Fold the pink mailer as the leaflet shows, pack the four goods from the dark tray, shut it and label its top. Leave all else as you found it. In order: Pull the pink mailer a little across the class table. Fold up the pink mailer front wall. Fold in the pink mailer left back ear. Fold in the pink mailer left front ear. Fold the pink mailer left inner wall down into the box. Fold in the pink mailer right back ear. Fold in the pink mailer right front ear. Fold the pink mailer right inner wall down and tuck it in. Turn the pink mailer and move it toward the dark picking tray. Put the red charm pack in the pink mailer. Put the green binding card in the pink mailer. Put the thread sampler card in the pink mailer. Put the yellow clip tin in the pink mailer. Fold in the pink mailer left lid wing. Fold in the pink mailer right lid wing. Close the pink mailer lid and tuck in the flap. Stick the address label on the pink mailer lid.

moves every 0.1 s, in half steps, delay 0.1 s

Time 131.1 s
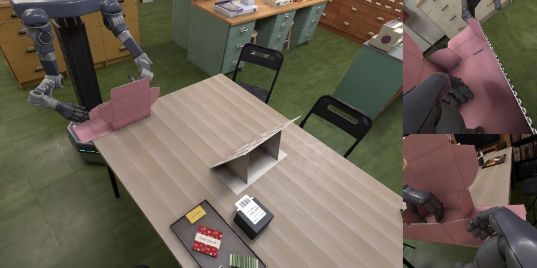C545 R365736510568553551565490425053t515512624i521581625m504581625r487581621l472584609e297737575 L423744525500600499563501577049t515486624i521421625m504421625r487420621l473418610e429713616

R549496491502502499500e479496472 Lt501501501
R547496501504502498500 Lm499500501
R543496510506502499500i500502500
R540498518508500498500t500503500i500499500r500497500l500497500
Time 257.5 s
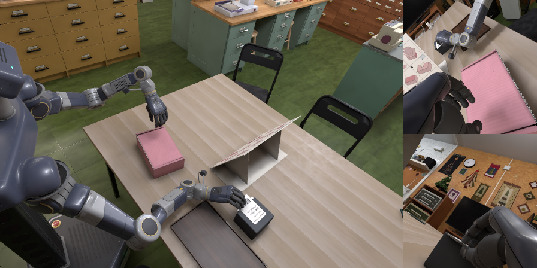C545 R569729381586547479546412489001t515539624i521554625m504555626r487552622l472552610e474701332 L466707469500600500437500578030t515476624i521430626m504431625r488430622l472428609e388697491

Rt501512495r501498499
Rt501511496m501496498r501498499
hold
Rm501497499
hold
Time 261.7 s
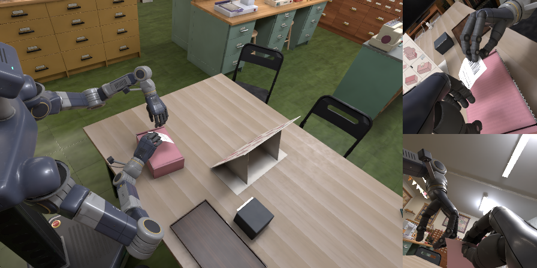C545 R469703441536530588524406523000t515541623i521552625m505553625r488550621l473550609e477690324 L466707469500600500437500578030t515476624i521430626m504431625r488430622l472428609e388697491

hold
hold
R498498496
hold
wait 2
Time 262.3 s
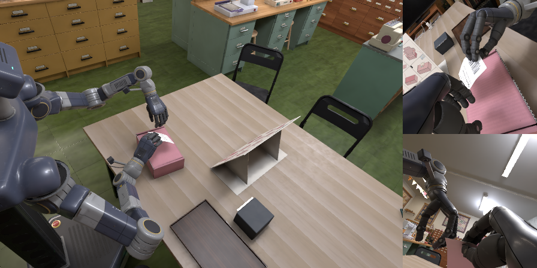C545 R469703441536530588524406523000t515541623i521552625m505553625r488550621l473550609e477690324 L466707469500600500437500578030t515476624i521430626m504431625r488430622l472428609e388697491

R506512504507506510500
R512526505513512518500
R510530506513514521500
R507530505510512515500
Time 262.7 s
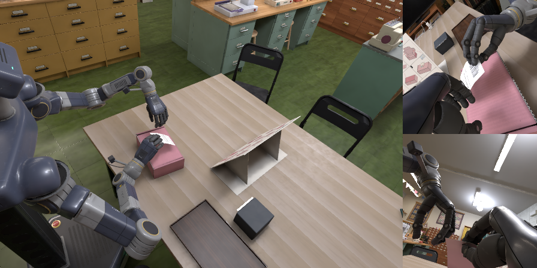C545 R471707442539528588534407515000t515541623i521552625m505553625r488550621l473550609e475695325 L466707469500600500437500578030t515476624i521430626m504431625r488430622l472428609e388697491

R503528501506506508500
R497526499502502504500 L502502495
R491524496 L523514466
R487526493 L543526438
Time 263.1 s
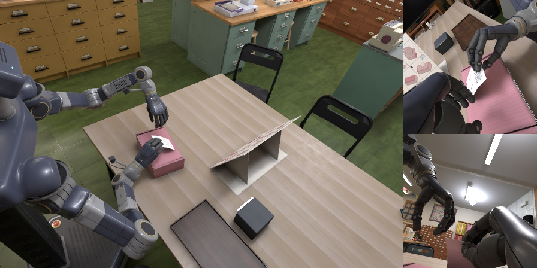C545 R471713442541527587540409510000t515541623i521552625m505553625r488550621l473550609e472702328 L467708468500600500437500578030t515476624i521430626m504431625r488430622l472428609e388697491

R488526490 L546534428
R488524490t502509497i500493497m500497498 L540536433
R488522495 L529538450
R492520497 L519542466e506512486
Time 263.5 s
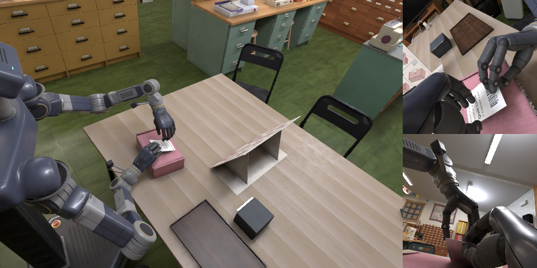C545 R469719441541528587540409510000t515541623i521552625m504553624r488550621l473550609e470705328 L477716453499600500437499578030t515476624i521430626m504431625r488430622l472428609e396699485

L510540484
R497502499 L503534496
L497530499
L496524500
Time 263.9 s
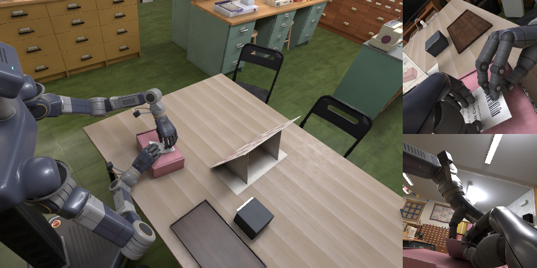C545 R468721440541528587540409510000t516541623i521552625m504553624r488550621l473550609e470706328 L479724450500600500437500578030t515476624i521430626m504431625r488430622l472428609e396702482

L496518500
Rm500499500 L498516501
hold
L498516501500498500500i501500500
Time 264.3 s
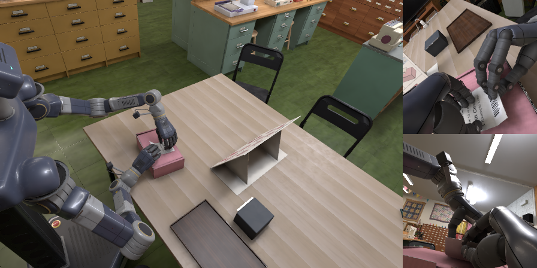C545 R468722440541528587540409510000t516540624i521552625m504552624r488550621l473550609e470706328 L479725450500600500437500578029t515476624i521431625m504431625r488430622l472428609e395703482

hold
Lt499500501
Rt501508497i499495498m499500500
R497492499t500503499i500498499m499500500
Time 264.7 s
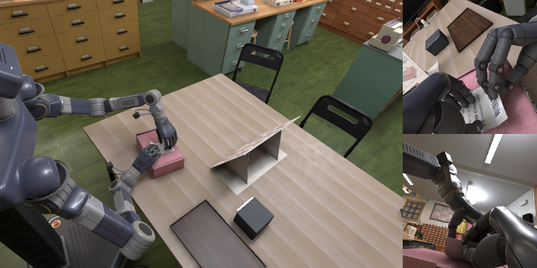C545 R468722440541528587540409510000t515540624i521552625m504551624r488550621l473550609e470706328 L479725450500600501436500577030t516476624i521431625m504431625r488430622l472428609e395703482

R496488500t500499500i500501500m500501500r500501500l500501500
R496488500t501499500i500503500m501503500r500503500l500503500
R496488497t502500499i500504500m501504500r500504500l500504500 Lt498500500i499500500
R494490496t503501499i500505500m500505500r500505500l500505500
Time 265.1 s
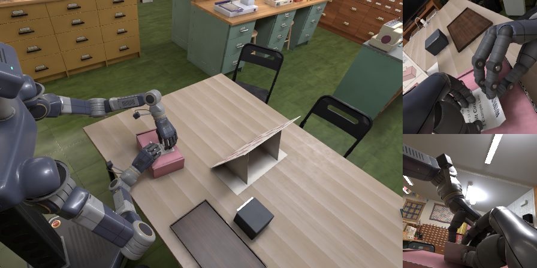C545 R468720441541528587540409510006t512532625i521553625m504553624r488552621l473552609e470706328 L479725450500600501436499577029t516476625i522431625m504431625r488430622l472428609e395703482

R492492497500502500500t504499499i500509501m500508501r500511501l500514500 Lt498500500
R489496492t503500498m500508501r500509501
R486498489500500500500t503501498m500506501r500507501l499509500
R481498489i500502500l500503500 Lt497502501
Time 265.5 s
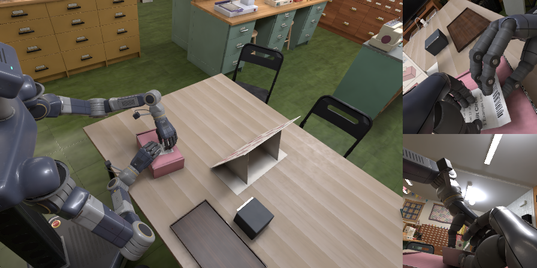C545 R466719440542527587540409510022t514525625i521562626m504562625r488562621l473565609e469706328 L479725450500600501436499577028t516474624i521431625m504431625r488430622l472428609e395703482

R478498487 Lt497503501
R474498484t503506499r499501500 Lt497504501
R472498485t502505500
R472500485t499502501
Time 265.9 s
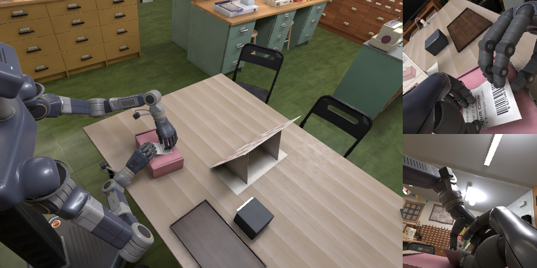C545 R462718437541527587540409510020t516529623i521563626m504563625r488564622l473566609e469707327 L479725450500600501436500577028t514475625i521432625m504431625r488430622l472428609e395704482

R475500486 Li501499500
R483500493 Lt499504501m500499501
R495500498 Lt500504500i501498500
Li500498501
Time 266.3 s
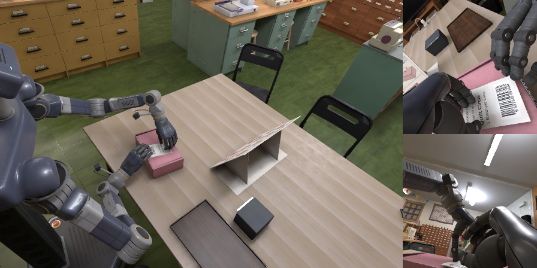C545 R457718435542527587540409510018t515530624i521563626m504563625r487564622l473566609e467708326 L479725450500600501436500577028t514475625i521431625m504431625r488430622l472428609e395704481

Li500499500
Lm500498501
hold
R498500501 Lt501503501i499499501
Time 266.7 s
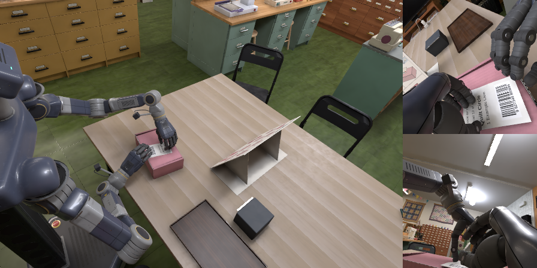C545 R457718435541527587540409510018t515530624i521563626m504563625r487564622l473566609e467708326 L479725449501600500437500577029t514476624i521431625m504432625r488430622l472428609e395704481

Lm500497502
hold
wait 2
R515484477489494496500t500496500i500504500m500504501r500504500l500504500 L491494500t502503500m499496501
R530470453479488493500t500489500i500511500m500511501r500510500l500510500e547400443 L485478496t502503501
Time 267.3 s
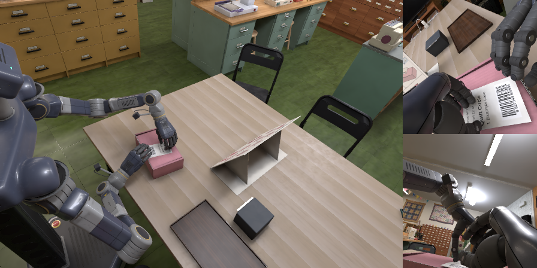C545 R458718434541528587540409511019t515530624i521563626m504563625r487564622l473566609e467708326 L479725450501600500437500577030t514476625i521431626m504431626r488430622l472428609e395704481

R542468441473486491500m500510500r500510500 L476474488t501500500m500498500
R547472438476488492500 L469480482t500498500m500502500
R554478439479488493500e490390413 L467496483i501501499m501502499
R561482443479488493500e462410403 L470510486m500502499
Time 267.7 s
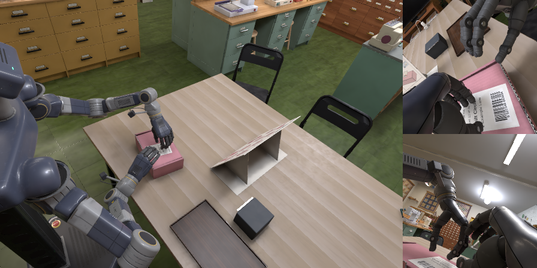C545 R468712421534542584532411532039t515520624i521574626m504574625r487575622l473576609e475683312 L474721447500600501436500577032t516477625i520430626m504429626r488430622l472428609e393705482

R567486446480490492500e450432413 L479524490
R572490451481490494500e451444433 L491528496
R575494453481490494500e472430467 L497518499
R571496458483490493500e497410499 L498504501
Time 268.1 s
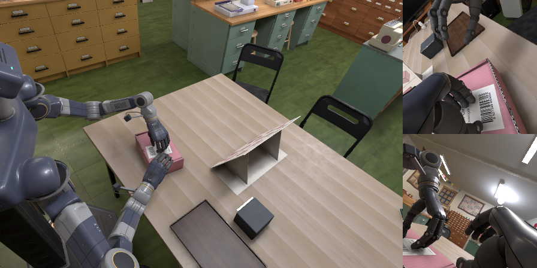C545 R483710409530553579524415547040t515519624i521574626m504574625r487575622l473576609e466666293 L470726445500600500436500577031t516477625i521431625m504431625r488430622l472428609e389709481

R542496477489494496500e504444512 L498490501t499499499
Re504482507 L495476498
R498498501 L482472491
L470482486
